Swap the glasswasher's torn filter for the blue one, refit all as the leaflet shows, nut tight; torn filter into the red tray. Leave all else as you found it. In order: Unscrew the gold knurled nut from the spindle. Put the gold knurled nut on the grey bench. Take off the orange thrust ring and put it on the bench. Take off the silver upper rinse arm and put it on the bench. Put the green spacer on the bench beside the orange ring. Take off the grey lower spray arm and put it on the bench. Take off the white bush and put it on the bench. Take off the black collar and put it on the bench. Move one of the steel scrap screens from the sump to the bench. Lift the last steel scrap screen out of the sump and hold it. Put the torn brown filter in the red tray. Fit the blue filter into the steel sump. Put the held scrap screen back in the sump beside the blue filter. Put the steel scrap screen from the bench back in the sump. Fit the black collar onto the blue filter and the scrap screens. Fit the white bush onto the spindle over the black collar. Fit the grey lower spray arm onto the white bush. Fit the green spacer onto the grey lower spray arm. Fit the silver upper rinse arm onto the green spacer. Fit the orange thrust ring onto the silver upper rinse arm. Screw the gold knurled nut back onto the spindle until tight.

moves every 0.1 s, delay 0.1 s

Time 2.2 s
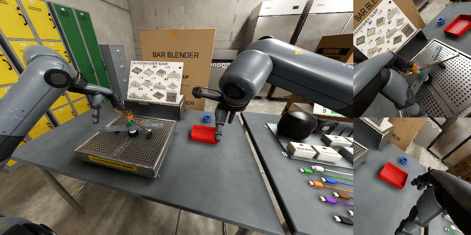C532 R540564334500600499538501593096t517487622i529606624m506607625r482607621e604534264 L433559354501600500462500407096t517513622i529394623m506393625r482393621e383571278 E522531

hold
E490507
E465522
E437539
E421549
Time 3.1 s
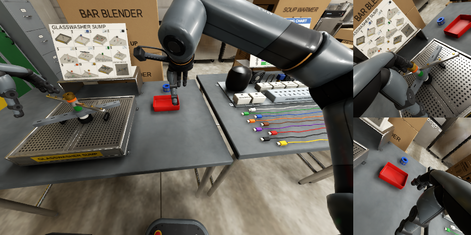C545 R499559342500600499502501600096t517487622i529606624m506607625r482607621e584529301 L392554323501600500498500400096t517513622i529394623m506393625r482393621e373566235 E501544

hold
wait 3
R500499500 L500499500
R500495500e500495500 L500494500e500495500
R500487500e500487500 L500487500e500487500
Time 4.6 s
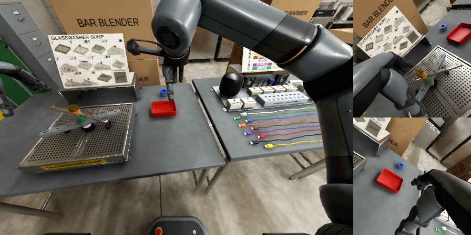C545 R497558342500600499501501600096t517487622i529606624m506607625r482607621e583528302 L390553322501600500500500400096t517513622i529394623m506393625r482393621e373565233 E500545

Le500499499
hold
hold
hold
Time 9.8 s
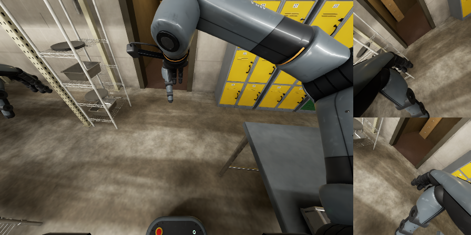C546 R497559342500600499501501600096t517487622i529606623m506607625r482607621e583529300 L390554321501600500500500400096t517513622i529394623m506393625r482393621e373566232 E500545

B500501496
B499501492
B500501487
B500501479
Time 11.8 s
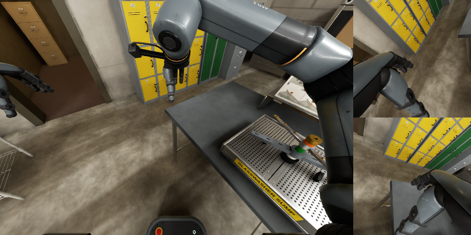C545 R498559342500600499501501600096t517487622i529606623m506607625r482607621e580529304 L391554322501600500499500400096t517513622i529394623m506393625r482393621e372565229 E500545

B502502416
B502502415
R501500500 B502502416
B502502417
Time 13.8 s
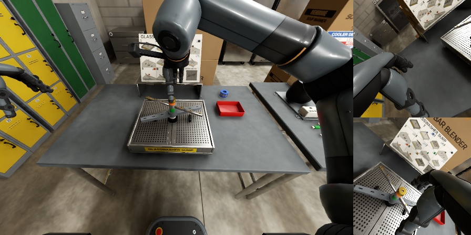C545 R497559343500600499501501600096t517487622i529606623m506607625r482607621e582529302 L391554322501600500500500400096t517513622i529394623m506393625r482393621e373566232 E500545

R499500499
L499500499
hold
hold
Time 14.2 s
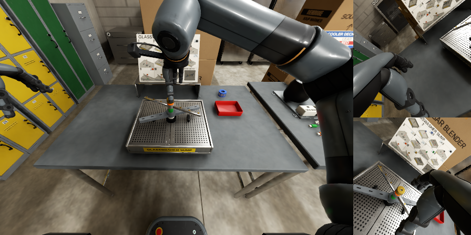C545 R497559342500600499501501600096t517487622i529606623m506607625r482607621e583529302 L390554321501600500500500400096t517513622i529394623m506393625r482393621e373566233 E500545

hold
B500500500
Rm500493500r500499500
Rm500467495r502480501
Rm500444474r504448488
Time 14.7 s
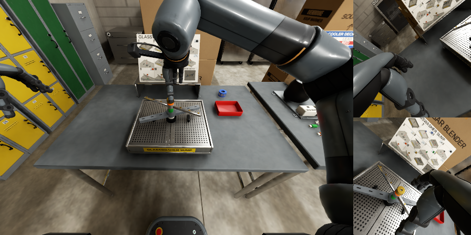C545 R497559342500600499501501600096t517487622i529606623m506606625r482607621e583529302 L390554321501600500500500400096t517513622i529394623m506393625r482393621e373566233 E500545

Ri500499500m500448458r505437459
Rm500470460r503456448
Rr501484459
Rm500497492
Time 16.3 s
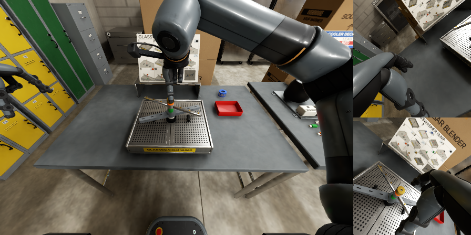C545 R497559342500600499501501600071t517487622i529605624m506544575r487540567e583529302 L390554321501600500500500400096t517513622i529394623m506393625r487461570e373566233 E500545

R496502497498500503500
R492504493496500507500
R488507489493500511500e504506500
R484508485489501514500e505507500
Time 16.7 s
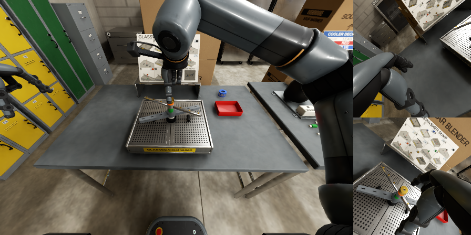C545 R495560341495600496501504600071t517487622i529605624m506544575r487540567e583530302 L390554321501600500500500400096t517513622i529394623m506393625r487460567e373566233 E500545

R481506481486502518500e504512501
R478504478483503521500e506516501
R475501475480505524500e508517500
R474495473476507528500e509519499
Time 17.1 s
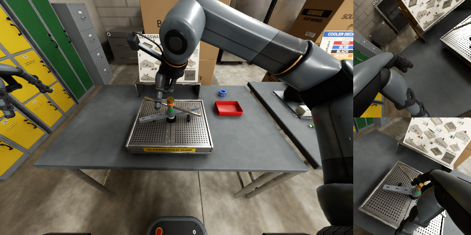C545 R486562332469592477500524597071t517487622i529605624m506544575r487540567e585535303 L390554321501600500500500400096t517513622i529394623m506393625r487460567e373566233 E500545

R474487472471509530500e511521498
R476478473466512531500e510524498
R480469478461514532500e512525496
R485461486456516532500e512526495
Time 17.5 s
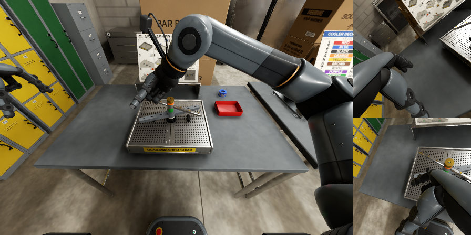C545 R472555319430554453494561579071t517487622i529605624m506544575r487540567e589544302 L390554321501600500500500400096t517513622i529394623m506393625r487460567e373566233 E500545

R492455496451518532500e513527493
R500451508446518532500e512530492
R510450523441519532500e512530490
R520454538437519531500e514530487
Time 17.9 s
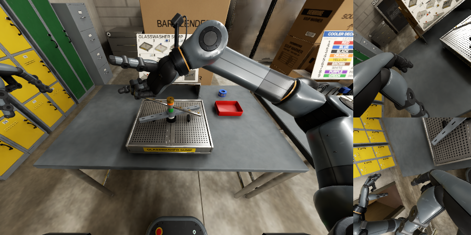C545 R468533318409480464470592525071t517487622i529605624m506544575r487540567e594554299 L390554322501600500499500400096t517513622i529394623m506393625r487460567e373566233 E500545

R531461551434518531500e513528486
R540471560431517531500e514526484
R547483564430516531500e512524484
R552495563431515532500e513520483
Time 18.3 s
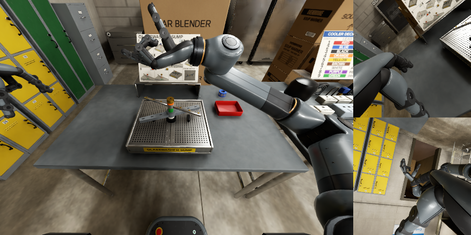C545 R481515341430438535429557458071t517487622i529605623m506544575r487540567e600565293 L390554321501600500500500400096t517513622i529394623m506393625r487460567e373566233 E500545

R553506557433514532500
R551515546436512531500
R546521534441511530500
R541527523445511528500
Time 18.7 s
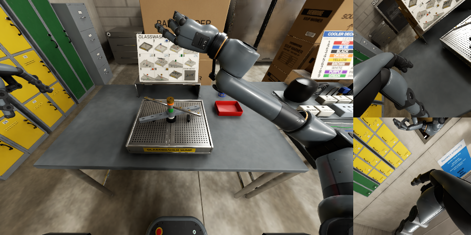C545 R505518368465483592413469461071t517487622i529605623m506544575r487540567e606571286 L390554321501600500500500400096t517513622i529394623m506393625r487460567e373566233 E500545

R535531513447512525500
R530533503450512523500
R526535495454512521500
R523537489457512517500
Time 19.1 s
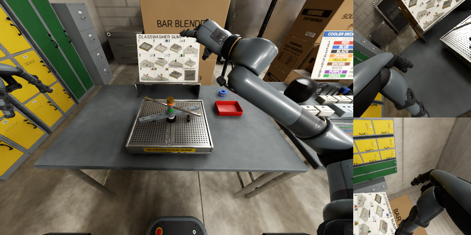C545 R521534374475547585434428520071t517487622i529605623m506544575r487540567e610572281 L390554321501600500500500400096t517513622i529394623m506393625r487460567e373566233 E500545

R523537484460513512500e508497490
R524535481464513508500
R525533480468513503500
R528530480472511498500e510487490
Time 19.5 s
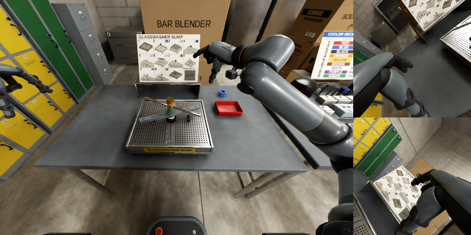C545 R531552366473583549458444571071t517487622i529605623m506544575r487540567e615571276 L390554321501600500500500400096t517513622i529394623m506393625r487460567e373566233 E500545

R531526480476509494500e509489490
R532521481480507491500
R532516483484505490500
R530511485487502490500
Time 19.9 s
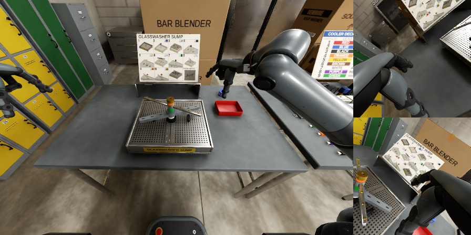C545 R545564355485597519468477592071t517487622i529605623m506544575r487540567e619566270 L390554321501600500500500400096t517513622i529394623m506393625r487460567e373566233 E500545

R525507487489501491500
R519505490492500493500
R512503493495500495500
R506501496497500497500
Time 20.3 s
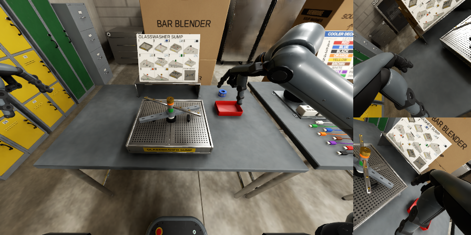C545 R556568349497600503468497595071t517487622i529605623m506544575r487540567e622561266 L390554322501600500500500400096t517513622i529394623m506393625r487460567e373566233 E500545

hold
R501500500
hold
hold
hold
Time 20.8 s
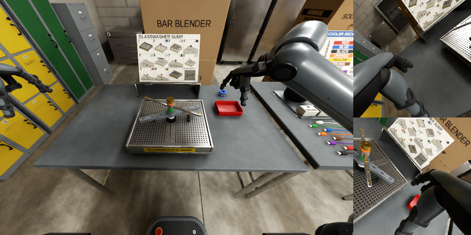C545 R558568348500600500468500595071t517487622i529605623m506544575r487540567e622560266 L390554321501600500500500400096t517513622i529394623m506393625r487460567e373566233 E500545

Le501509507
Le503516516
L499500500e505520521
Le506519522
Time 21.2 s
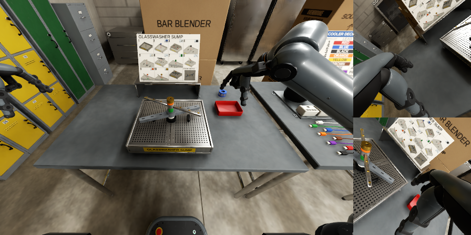C545 R558568348500600500468500595071t517487622i529605623m506544575r487540567e622560266 L390554322501600500499500400096t517513622i529394623m506393625r487460567e373569236 E500545

Le507519523
Le506513517
hold
hold
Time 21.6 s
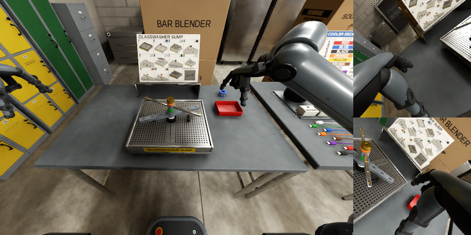C545 R558568348500600500468500595071t517487622i529605623m506544575r487540567e622560265 L390554321501600500499500400096t517513622i529394623m506393625r487460567e376577245 E500545

hold
L500499500
Lt500499500m500501500
L508501504500503500500t500494502i499506501m500506500e498495498
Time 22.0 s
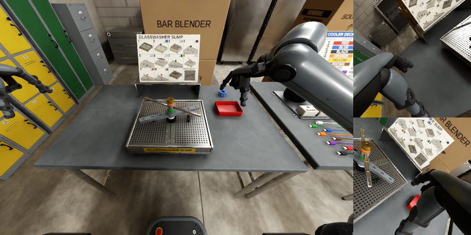C545 R558568348500600500468500595071t517487622i529605623m506544575r487540567e622560265 L390554322501600500499500400096t517513622i529394623m506393625r487460567e376577245 E500545

L520504509500507500500t500489502i499511501m500512500e495488492
L532506514500512500500t500486502i499511501m500512500e493479490
L541507518500515500500t500489500i499512500m500512500e495480500
L545509520500517500500t500491499i499512500m500512500e497484508
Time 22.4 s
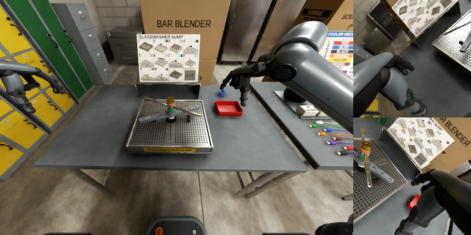C545 R558568348500600500468500595071t517487622i529605623m506544575r487540567e622560266 L401556326500600499486499401079t517501624i528405625m506405625r487460567e374572243 E500545

L546509521501518499500t500491499i499511500m500512500e499486513
L546509521501517499500t500488500i499511500m500512500e501488519
L546509520501517499500t500494500i500502500m500502500r500500499e504491526
L546509520501518499500t501480498i499509499m500508498r500500497e505493528
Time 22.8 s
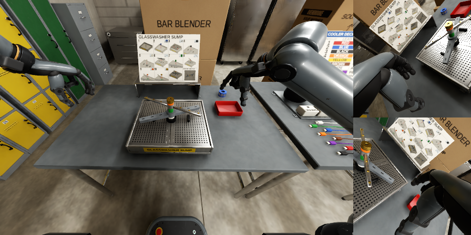C545 R558568348500600500468500595071t517487622i529605623m506544575r487540567e622560266 L421560335500600499461499408053t517489624i527419625m506419625r487460567e374564249 E500545

L546508521501518499500t500498500i500504500m500504500r500500499e507493531
L546508522501518499500t500498500r500500501e511497536
L547508522501518499500t500490498i499507499m500506499r500500501e516503541
L547509521501517499500t500501500i500500499m500501500r500500501
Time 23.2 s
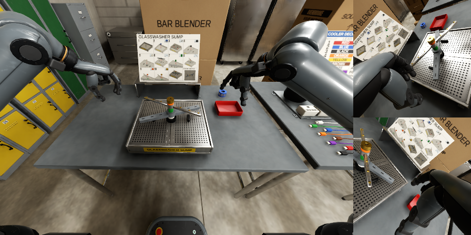C545 R558568348500600500468500595071t517487622i529605623m506544575r487540567e622560266 L441564344500600499437499422042t517482623i526424625m506424624r487460566e377561263 E500545

L547509521501517499500i500499500m500499500
L547508521501518500500
L547508521501518500500
L547508521501518499500
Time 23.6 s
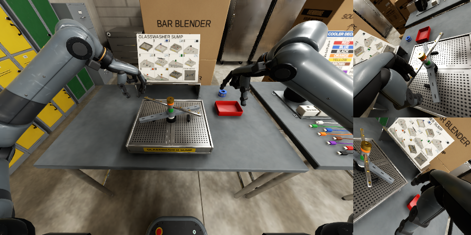C545 R558568348500600500468500595071t517487622i529605623m506544575r487540567e622560266 L462568353499600499419499441041t517482623i526424624m506424624r487460567e388563281 E500545

L547508521501518499500
L546508521501517500500
L545508521501517500500
L539507517501515499500
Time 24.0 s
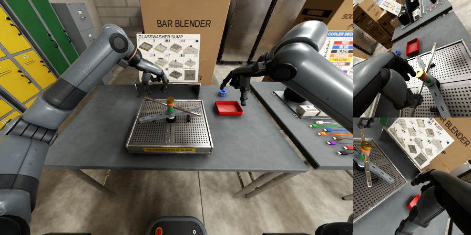C545 R558568348500600500468500595071t517487622i529605623m506544575r487540567e622560266 L482572362499600499406499465042t517482623i526424625m506424624r487460567e403565297 E500545

L529505512501511499500
L517503507501506500500
hold
L501500500
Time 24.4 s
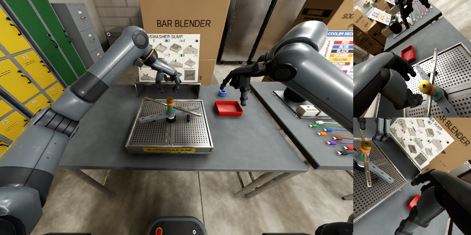C545 R558568348500600500468500595071t517487622i529605623m506544575r487540567e622560265 L493574367499600500402499478042t517482623i526424625m506424624r487460567e415564304 E500545

hold
hold
L501504497500501499500
L503510493
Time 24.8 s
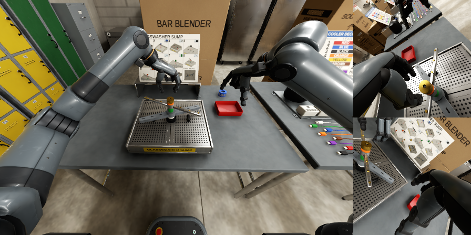C545 R558568348500600500468500595071t517487622i529605623m506544575r487540567e622560266 L493574367500600500402500478042t517482623i526424625m506424624r487460567e415564304 E500545

L503515493
L502517496
L501517498
L500515499
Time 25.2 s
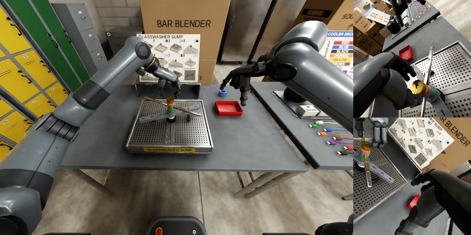C545 R558568348500600500468500595071t517487622i529605623m506544575r487540567e622560266 L494581364501600500402501479042t517482623i526424625m506424624r487460567e414568303 E500545

L500511500
hold
hold
hold
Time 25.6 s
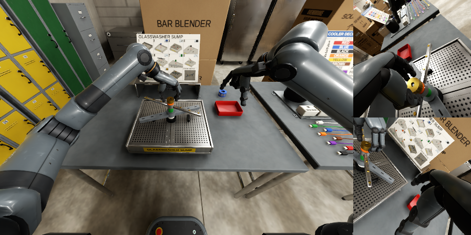C545 R558568348500600500468500595071t517487622i529605623m506544575r487540567e622560266 L494584364501600500402501479042t517482623i526424625m506424624r487460567e413570302 E500545

Lt500494500i499506500m500505500
Lt500489500i499511500m500511500
Lt500489500i499512500m500511500
Lt500497500i500502500m500501500
Lt501485495i499507497m500504497r500500498
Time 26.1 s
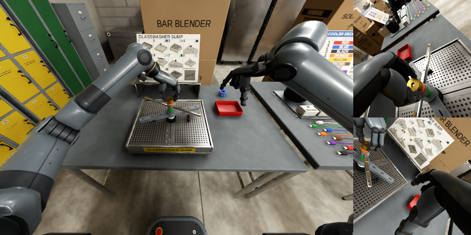C545 R558568348500600500468500595071t517487622i529605623m506544575r487540567e622560266 L494584364501600500402501479027t517475624i525431625m506432625r487460567e413570302 E500545

Lt503469488i499515494m500511494r500500497
Lt505462483i498520493m500517493
Lr500500497
Lt504466486i498521494m500517494r500500497
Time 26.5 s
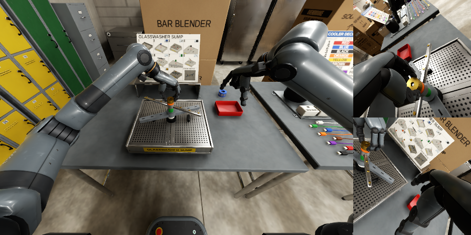C545 R558568348500600500468500595071t517487622i529605623m506544575r487540567e622560266 L494585364501600500402501479024t517472622i526431624m506432623r487460564e413570302 E500545

Lt503472490i499517495m500513495
Lt504470488i498519494m500515494r500500497
Lt503473491i499516496m500512496
Lt503474491r500500497
Lr500499497
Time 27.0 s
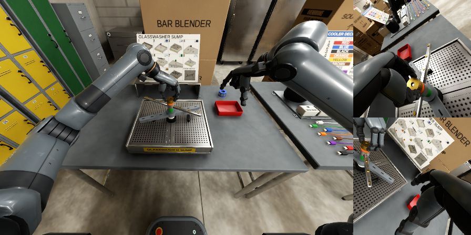C545 R558568348500600500468500595071t517487622i529605623m506544575r487540567e622560266 L494585364501600500402501479024t517473623i525432624m506432624r487460560e413570302 E500545

Lt503475491i499515495m500511496
hold
Lt503476492i499514496m500510496r500499499
Lt503475492
Lt503474491i499515496m500511496r500499499
L500500500500496500500
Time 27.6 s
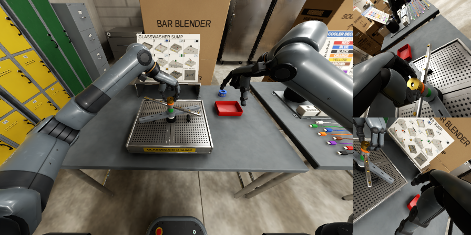C545 R558568348500600500468500595071t517487622i529605623m506544575r487540567e622560266 L494584364501600500402501479024t517473623i525432625m506433624r487458557e413570302 E500545

L500500500500488499500
L500500500501483499500t504472490i499516495m500512495
L500500500501482500500t506468487i499518494m500514494
L500500501500481500500t509465485i498519493m500517493
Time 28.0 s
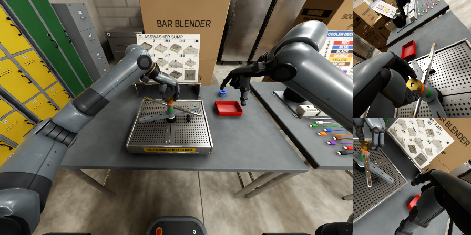C545 R558568348500600500468500595071t517487622i529605623m506544575r487540567e622560266 L494584364501600500407501464024t514473623i525432625m506432624r486457556e411571300 E500545

L500500502500481500500t510464484i498520493
L499500502500481500500m500518493
L499500501500480500500t511464485i498519494
L499500501500480500500
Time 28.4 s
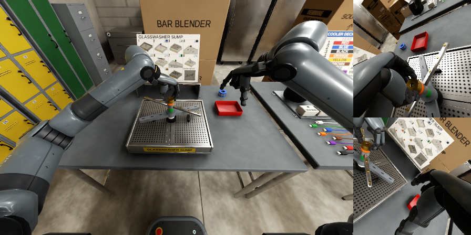C545 R558568348500600500468500595071t517487622i529605623m506544575r487540567e622560266 L494584364501600501420501441024t513473623i525433624m506432624r486457556e409572299 E500545

L499500501500481500500t510465485m500516493
L500500500500482500500t506469488i498517495m500513495
L500500500500482500500t504476492i499514496m500509497r500499500
L500500500500482500500t503478493i499513496m500508497e503496503
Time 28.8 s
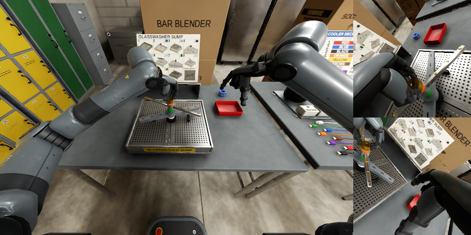C545 R558568348500600500468500595071t517487622i529605623m506544575r487540567e622560266 L494584364501600501440501420024t519473623i525432625m506433624r486457556e409572298 E500545

L500500500500482501500t502479493
L500500500500482500500
L500500500501482500500t502477493i499514496
L500500500501487500500t502474491i499515495m500510496
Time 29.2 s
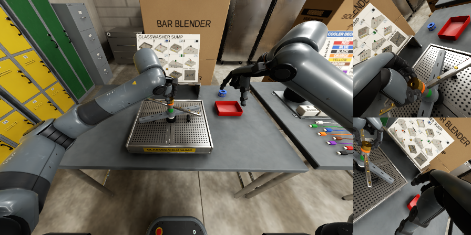C545 R558568348500600500468500595071t517487622i529605623m506544575r487540567e622560266 L494584364501600501464501407024t519473623i525431625m506433624r486457556e411572300 E500545

L500500500500494500500t503473490i499516495m500511496
hold
Lt503472490
Lt503473491
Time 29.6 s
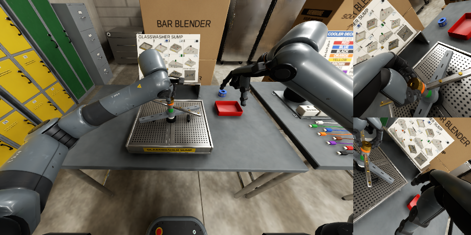C545 R558568348500600500468500595071t517487622i529605623m506544575r487540567e622560266 L494585364501600501476501403024t518473623i525432624m506433624r486457556e412572301 E500545

L500500501t501487496i499508498m500505498
L500500502t500501500i500499500m500501500
L500500503m500499500
Lt500501500i500498500m500498500
L500500502t500500499i500497500m500497500
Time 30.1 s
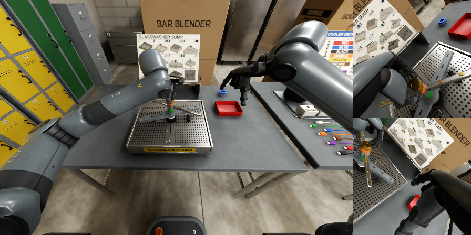C545 R558568348500600500468500595071t517487622i529605623m506544575r487540567e622560266 L494584365500600501476501403029t518477623i526431624m506433624r486457556e413572301 E500545

L500500502t500501500i500496500m500496500
L501501503t499508500i501491500m500491500r500502504
L501501503t499512500i501489500m500488500r500503506
L506501507t499512500i501492500r500502507
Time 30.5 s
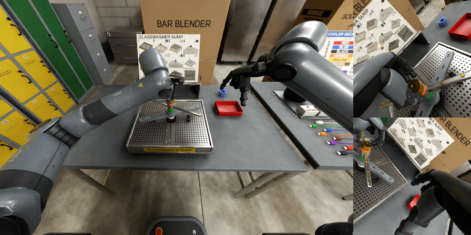C545 R558568348500600500468500595071t517487622i529605623m506544575r487540567e622560266 L494585366500600501476501403041t518483623i526424625m506426624r487458558e413571301 E500545

L515503512t499506500m500494501r500501506
L516503515t499500500r500500505
L510501518t500495500
L502500519t500491500r500500502
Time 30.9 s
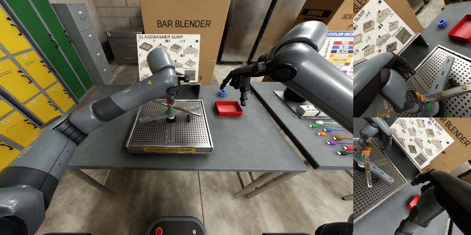C545 R558568348500600500468500595071t517487622i529605623m506544575r487540567e622560266 L500585371500600501476501403063t517497623i527418625m506418625r487459566e418571304 E500545

L494500519t498488500
L486500516t495487500
L481500511t493489500
R496499501 L476501503t491493500
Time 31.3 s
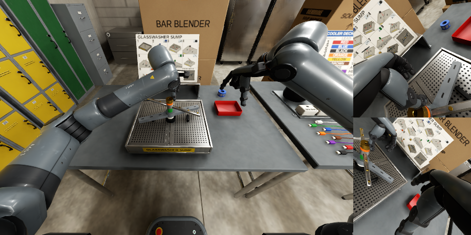C545 R558568348500600500468500595071t517487622i529605623m506544575r487540567e621560266 L498585377501600501477501403050t524485623i527418625m506418625r487459567e420569305 E500545

R496499500 L478502494t491500500
L486502487t493506500
L495501482t495509500
R502500499 L504500483t499508500
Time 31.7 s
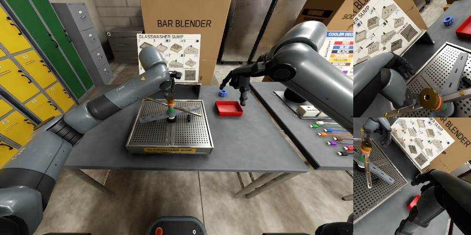C545 R558568348500600500468500595071t517487622i529605623m506544575r487540567e622560266 L492585374501600501476501403046t513481623i527418625m506418625r487459567e416570302 E500545

R502500499 L511499487t502508500
R502500499 L516500493t505507501
L520499498t507504501
L519499505t509498501
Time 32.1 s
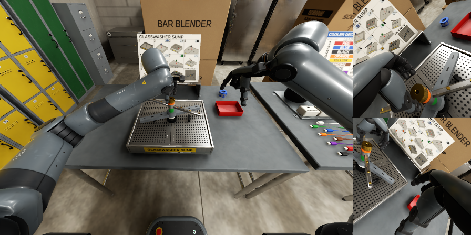C545 R558568347500600500468500595071t517487622i529605623m506544575r487540567e623560265 L496585370500600501476501403061t509495623i527418625m506418625r487459567e416572302 E500545

L515500513500500500500t509492501
L506500517t507487501e507492505
L496500519t503485500e502492503
R497500502 L486500516t499486500e497496500
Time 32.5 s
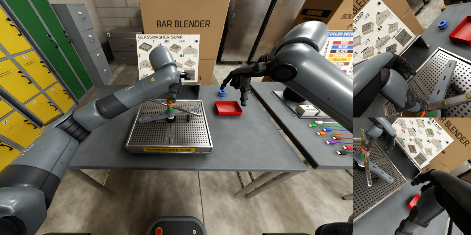C545 R558568347500600500468500595071t517487622i529605623m506544575r487540567e622560266 L500585374500600501476501403060t522495624i527418625m506418625r487459567e420570305 E500545

L481499510t496490499e492500497
L478500502t495495500
R497499500 L480501494t493502500
L486502487t492508501
